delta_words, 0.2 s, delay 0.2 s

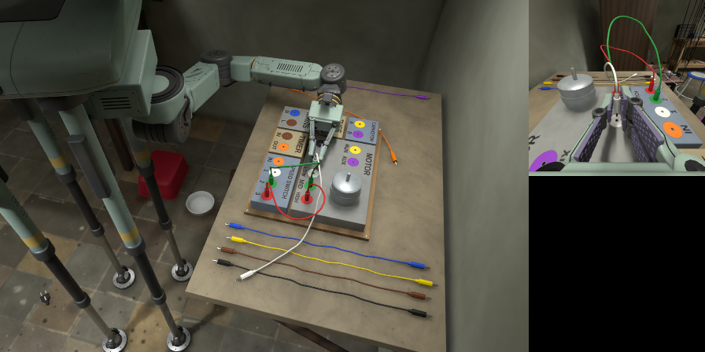R 128 743 713, -25 23 -94, -97 1 26, 11. Base. Camera 845, 0 76 65, 100 0 0

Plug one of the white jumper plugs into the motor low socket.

R down 11 near 1 tipnear 1 close 11 B500500500
